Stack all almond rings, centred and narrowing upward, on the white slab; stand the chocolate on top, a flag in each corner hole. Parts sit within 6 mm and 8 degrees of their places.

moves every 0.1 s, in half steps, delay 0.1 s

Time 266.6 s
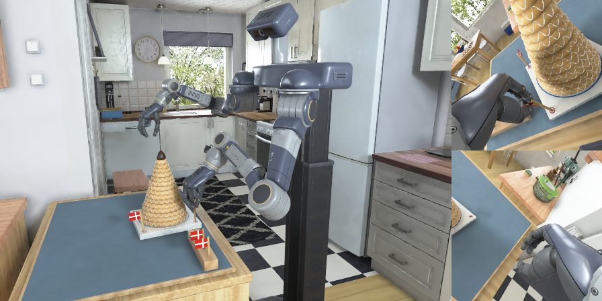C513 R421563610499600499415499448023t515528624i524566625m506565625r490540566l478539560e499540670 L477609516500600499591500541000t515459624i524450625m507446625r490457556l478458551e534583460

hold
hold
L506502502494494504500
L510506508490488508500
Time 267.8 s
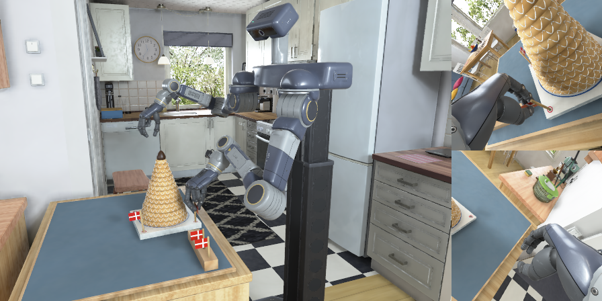C513 R421563610499600500415499448023t515528624i524566625m506565625r490540566l478539560e499540670 L478611517496600492587507548001t515461624i524447625m507444625r490457556l478458551e532585465

Lm500495500l500501503
Lr500502507l501502505
Lt500502501r500501504l500500503
Lm499499501r500500504l500500503
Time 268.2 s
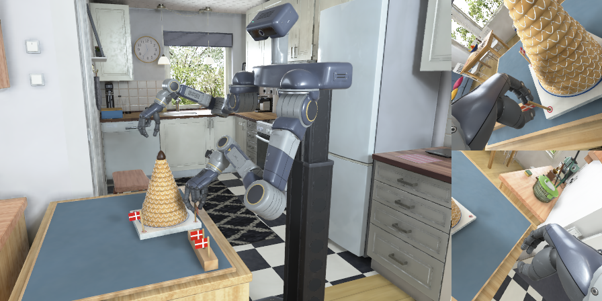C513 R421563610500600499415499448023t515528624i524566625m506565625r490540566l478539560e499540670 L478611517496600492587507548014t515468624i524439625m507438625r490459559l478460554e532585465

Li500499500r500500502l500500502
Lr500500502
Lr500500502l501500501
Ll501500501
R504498496t500503500i500497500m500497500 L504498498r500501501
R509496486500496500500t500504499i500499500m500499500 L504488498l500501501
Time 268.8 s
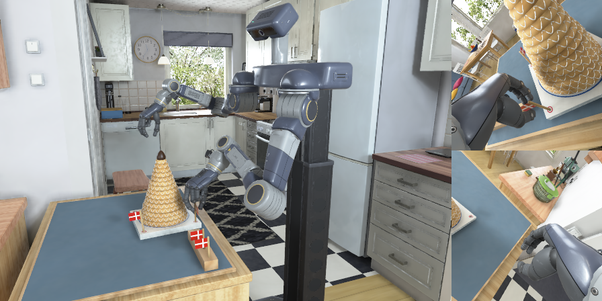C513 R421563610500600499415499448023t515528624i524566625m506565625r490540566l478539560e499540670 L478611517496600492587507548017t515469625i524437625m506437626r490459566l479460559e532585465

R515494473502492500500t501512497i499496499m500495498r500501498l501501498 L502474494500502500500
R524490449502486500500t500502500i500501500m500499500r500501500l501500500 L503458476502504498500
R533486427500480500500t501507498i500497499m500496499r500500499l500500499e470488489 L506448452504504498500e511480462
R541484412500476500500t500495501i501500501m500501501r500500501l500500501e462484487 L509446430506508498500e534474445
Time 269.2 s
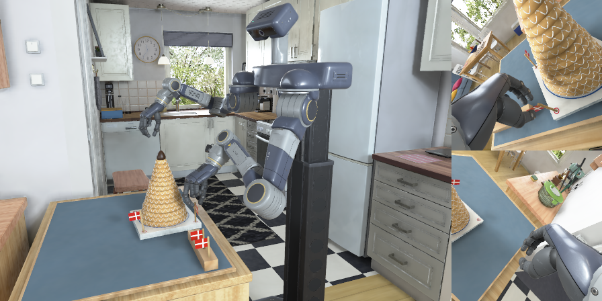C513 R423562604500600500418500443011t515536623i523563624m506562624r490541565l479539558e497539669 L478606515497600492588507547017t515469625i524437625m506437626r490460566l479461559e531584464

R546484404500474500500t500502500i500499500m500499500e453486480 L509448414506510498500e556474438
R546484402500474500500t499495502i500500501m500502501e447486474 L512450408506510496500e568474441
R546484402500474500500e443482468 L511452410504510496500e570472447
R546486404498474500500t500496501e440480460 L509452410504512498500
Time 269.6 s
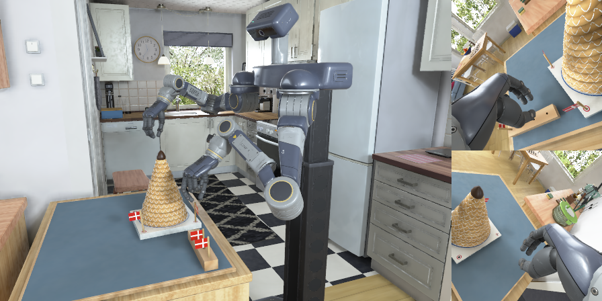C513 R433558581500600501432500426013t515534624i524563625m506562625r490541566l479539559e487536665 L480593495499600497592502540017t515469625i524437625m506437626r490460566l479461559e542578451

R546486404498474500500e440482458 L510454408504512498500
R546486404500472500500e434478445 L512454408504510498500
R546486404500472500500e434482439 L511456410502510500500
R544488404498474500500e439478432 L509456410500510500500
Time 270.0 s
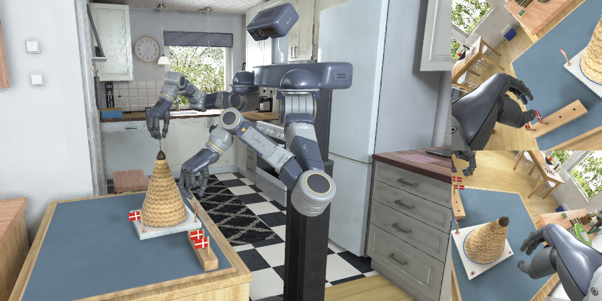C513 R443556559500600501450500414016t515531625i524562625m506563625r490541566l479539559e473531655 L481583475500600500595500532017t515469625i524437625m506437626r490460566l479461559e559572442

R544490404498474500500 L510456408500512500500
R546496406500474500500 L512458408500512500500
R546508406500474500500 L511458410500510500500
R541528412498474500500e463504425 L512460408498510500500
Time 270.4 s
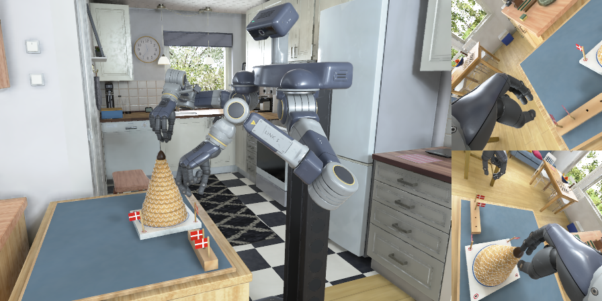C513 R452554537500600501468501405017t515531625i524562625m506563625r490541566l479539559e459527639 L483573454500600501597500524017t515469625i524437625m506437626r490460566l479461559e569566439

R539548417498476500500 L509462410498512500500
R537556421498478500500 L509464418500510500500
R537558423498478500500 L509468428500508500500
R537558423500478500500e485524425 L506476448498506502500
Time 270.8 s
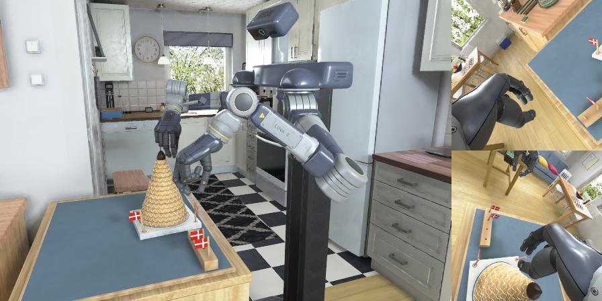C513 R460565518500600500486500401017t515531625i524562625m506563625r490541566l479539559e452530621 L485565435500600501599500516017t515469625i524437625m506437626r490460566l479461559e573560436

R537558421500478502500e489522424 L505486472498504502500
R537558423498478502500e497532420 L502492488500502500500
R537558423498478500500e503534420
R537558423498478500500e507528422
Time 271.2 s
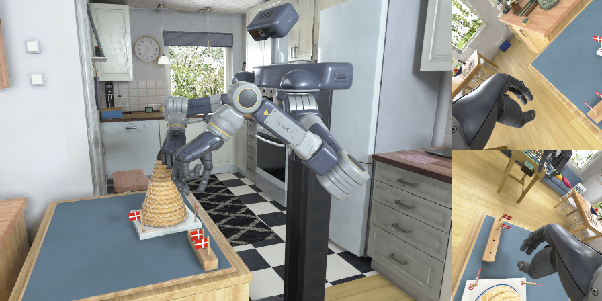C513 R467577502500600501501501400017t515531625i524562625m506563625r490541566l479539559e450536603 L485563428500600500599500513017t515469625i524437625m506437626r490460566l479461559e573557435

R537560423498478500500 L502500506
R537560423498478500500
R535558425498478500500
R533554431498480500500e529524425
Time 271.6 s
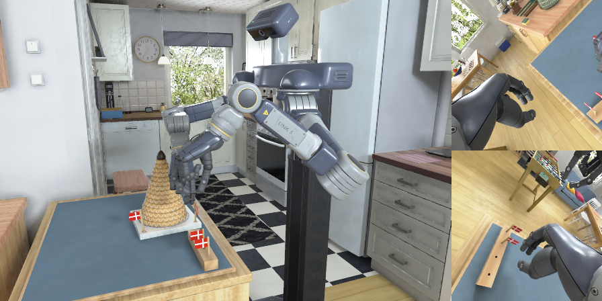C513 R476592482500600500521500402017t515531625i524562625m506563625r490541566l479539559e452543585 L485563428500600500599500513017t515469625i524437625m506437626r490460566l479461559e573557435

R528546439498482502500
R522532457498488502500
R513518474498494500500
R506508490
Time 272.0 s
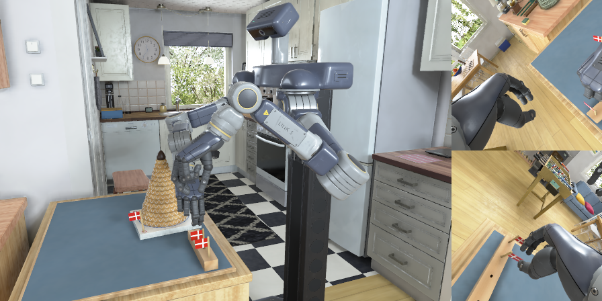C513 R482602469500600500532500405017t515531625i524562625m506563625r490541566l479539559e459547571 L485563428500600500599500513017t515469625i524437625m506437626r490460566l479461559e573557435

hold
hold
hold
hold
hold
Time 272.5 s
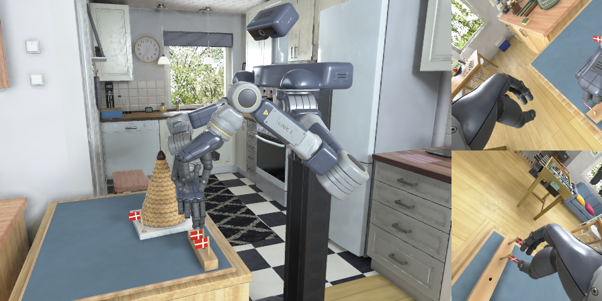C513 R482602468500600500533500405017t515531625i524562625m506563625r490541566l479539559e460548569 L485563429500600500599500513017t515469625i524437625m506437626r490460566l479461559e573557435

R500498504500498500500
R500496504 L500498506
R502496504500500500500
R502498504
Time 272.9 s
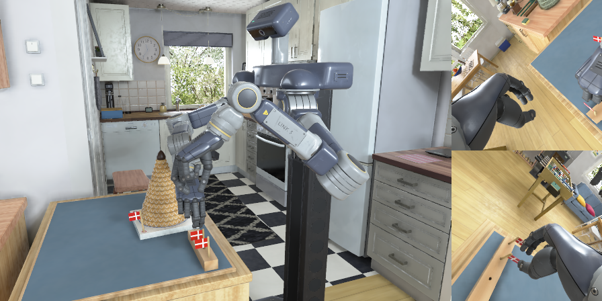C513 R482602469500600500533500406017t515531625i524562625m506563625r490541566l479539559e460548569 L485563429500600500599500513017t515469625i524437625m506437626r490460566l479461559e573557435

hold
hold
R502506504
R504514504
R502520504
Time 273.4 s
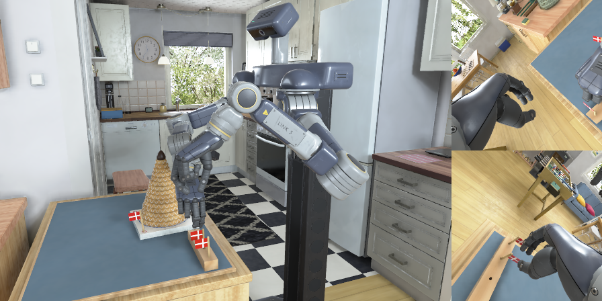C513 R482603469500600500533500406017t515531625i524562625m506563625r490541566l479539559e460548569 L485563429500600500599500513017t515469625i524437625m506437626r490460566l479461559e573557435

R502524502
R502524502
R502522502
R502520504
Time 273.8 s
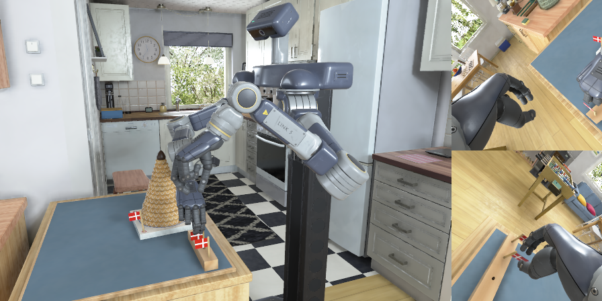C513 R482607469500600500533500406017t515531625i524562625m506563625r490541566l479539559e461551569 L485563429500600500599500513017t515469625i524437625m506437626r490460566l479461559e573557435

R502516504
hold
R502502502
Rt500505500i500496500m500496500e498494496
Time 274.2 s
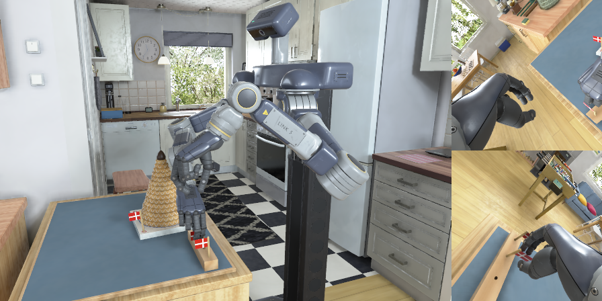C513 R482611469500600500533500406017t515531625i524562625m506563625r490541566l479539559e461553569 L485563429500600500599500513017t515469625i524437625m506437626r490460566l479461559e573557435

R502498502t500506500i500495500m500495500
Rt500506500i500495500m500495500
Rt500505500i500494500m500495500
Rt500505500i500494500m500495500
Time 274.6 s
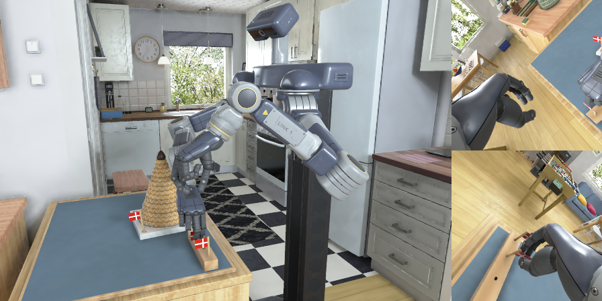C513 R482612469500600500533500406007t515536625i524558626m506558625r490541566l479539559e461553569 L485563429500600500599500513017t515469625i524437625m506437626r490460566l479461559e573557435

Rt500505500i500494500m500495500
R500496502t500502500i500498500m500499500
R500486502t501509497i499495498m500497498r500500499l500500499
R502472502t501516493i498493496m499493496r500500497l500500497
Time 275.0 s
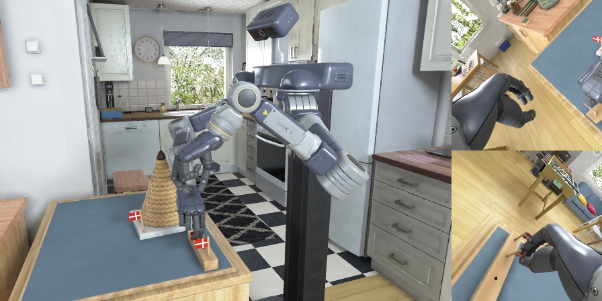C513 R482611469500600500533500406000t515539625i524553626m506554626r490541566l479539559e461552569 L485563429500600500599500513017t515469625i524437625m506437626r490460566l479461559e573557435

R498452504t502520491i497490496m499491495
R490436508r500500497l501501497
R461438521m499491496r500500497l501501498
R431452533500498500500l501501498e479476531
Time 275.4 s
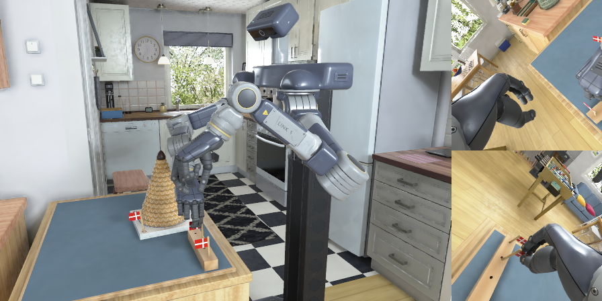C513 R481602469500600500533500406000t515542624i523552626m506553625r490541563l479540556e459548570 L485563429500600500599500513017t515469625i524437625m506437626r490460566l479461559e573557435

R416460541r500500497l500500498
R414462547500498500500
R416464551i498490495r500501497l500500498
R418464555502498500500
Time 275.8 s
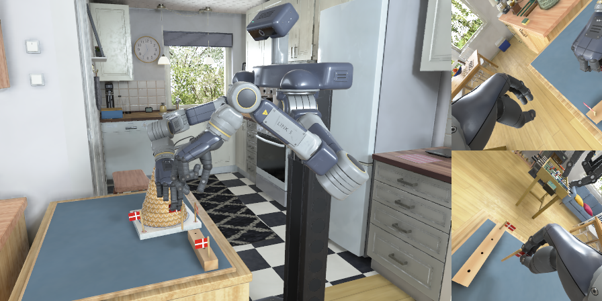C513 R464592477500600500534500406000t515542624i523552626m505553625r491540559l479540554e455545579 L485563429500600500599500513017t515469625i524437625m506437626r490460566l479461559e573557435

R422464559502496500500e487482538
R424464561i498490496r499501498l500501499e489484538
R427464565500498500500e490486540
R429468569500498500500e490482540
